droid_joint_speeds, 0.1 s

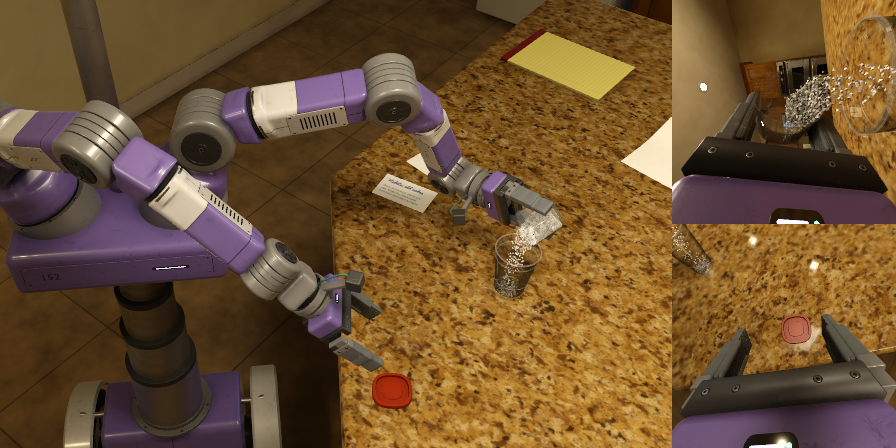R joints -50 74 3 74 41 12 109, 358 422 132, 9 70 -71, 99 -13 0, 94. L joints 83 51 -18 87 133 94 -81, 163 771 174, 79 60 13, -10 33 -94, 64. Torso joints 357. Camera 1093 257 1111, -71 10 -70, 12 99 2

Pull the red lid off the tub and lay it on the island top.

[0.00, 0.00, 0.00, 0.00, 0.00, 0.00, 0.00, 0.00, -0.03, 0.07, -0.04, -0.04, 0.07, 0.14, -0.30, 0.42, -0.001]
